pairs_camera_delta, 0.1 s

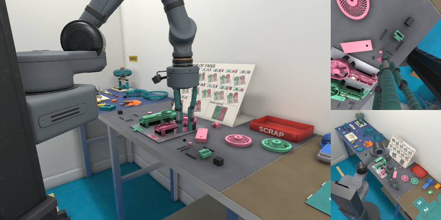R 60 56 712, 4 96 27, 38 23 -89, 26. Base. Camera 319, -3 -96 -26

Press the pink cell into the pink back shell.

position x=-20 y=-13 z=+37 rotation rx=-0.1 ry=-4.6 rz=-1.0 grip=-12 | base forward=+0 left=+0 turn_left=+0.0
